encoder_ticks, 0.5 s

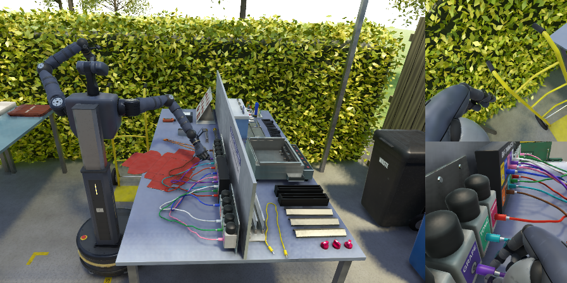R joints 86 38 133 95 -19 5 -5, 52 -746 68, -3 -64 -77, -100 5 0, 0, tips 16 36 123, 16 59 125, 6 44 71, -10 41 62, -21 40 57. L joints 129 33 -82 85 91 -99 52, 530 143 589, 0 0 -100, -100 0 0, 96, tips 15 12 123, 21 -106 124, 4 -106 125, -13 -107 122, -28 -104 102. Torso joints 761. Base. Camera -1681 -631 1081, 89 -7 -45, -6 -100 4
3027,2479,3564,3124,1830,2105,1994,0,16,36,123,16,59,125,6,44,71,-10,41,62,-21,40,57,3512,2424,1115,3018,3080,922,2644,96,15,12,123,21,-106,124,4,-106,125,-13,-107,122,-28,-104,102,761,0,0,2048

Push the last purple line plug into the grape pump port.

3021,2481,3560,3119,1823,2087,1987,0,20,67,109,23,28,109,7,44,66,-10,41,58,-20,41,54,3512,2421,1114,3017,3080,922,2645,96,15,12,123,21,-106,124,4,-106,125,-13,-107,122,-28,-104,102,761,0,0,2048
